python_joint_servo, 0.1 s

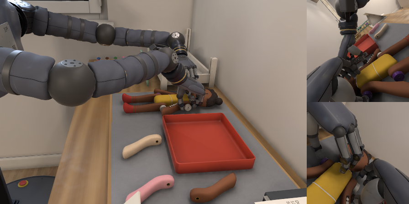R joints 81 11 -88 63 61 -52 44, 692 33 807, 0 11 -99, 95 31 3, 17, tips 15 24 124, 15 69 125, 7 43 74, -9 40 66, -22 39 59. L joints 71 27 -64 49 121 -68 -76, 675 118 832, 8 -35 -93, -14 92 -36, 54, tips 15 -12 124, 21 -81 126, 4 -81 125, -13 -82 122, -27 -85 109. Torso joints 569. Base. Camera 551 -733 1217, 2 89 -46, 100 -1 2
right.servo_j([1.410, 0.190, -1.528, 1.106, 1.057, -0.915, 0.767])
right.gripper.move(0.017)
right.move_thumb(0.015, 0.024, 0.124)
right.move_index(0.015, 0.069, 0.125)
right.move_middle(0.007, 0.043, 0.074)
right.move_ring(-0.009, 0.040, 0.066)
right.move_little(-0.022, 0.039, 0.059)
left.servo_j([1.241, 0.476, -1.124, 0.847, 2.118, -1.183, -1.320])
left.gripper.move(0.054)
left.move_thumb(0.015, -0.012, 0.124)
left.move_index(0.021, -0.081, 0.126)
left.move_middle(0.004, -0.081, 0.125)
left.move_ring(-0.013, -0.082, 0.122)
left.move_little(-0.027, -0.085, 0.109)
torso.move(0.569)
base.move(0.000, 0.000, 0.000)

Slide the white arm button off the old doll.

right.servo_j([1.410, 0.193, -1.529, 1.113, 1.054, -0.917, 0.772])
right.move_middle(0.006, 0.043, 0.074)
right.move_little(-0.021, 0.039, 0.059)
left.servo_j([1.240, 0.477, -1.124, 0.848, 2.118, -1.182, -1.320])
left.move_thumb(0.016, -0.012, 0.124)
left.move_middle(0.004, -0.082, 0.126)
left.move_ring(-0.013, -0.083, 0.121)
left.move_little(-0.028, -0.085, 0.110)
